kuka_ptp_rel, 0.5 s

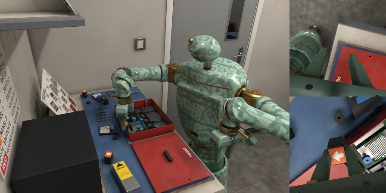R joints 107 26 -77 86 140 -132 -23, 560 -127 115, 2 0 -100, -74 -67 -1, 27. L joints 108 67 -72 121 -128 137 76, 423 303 128, 0 0 -100, 94 -33 0, 44. Torso joints 225. Base. Camera 1053 568 703, -59 -66 -46, -75 67 1

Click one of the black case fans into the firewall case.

R: PTP_REL {A1 11.41, A2 11.06, A3 -10.32, A4 28.48, A5 3.95, A6 14.86, A7 47.52}
R: GRIP(16.9)
L: PTP_REL {A1 0.06, A2 0.03, A3 0.03, A4 0.05, A5 0.02, A6 0.06, A7 0.00}
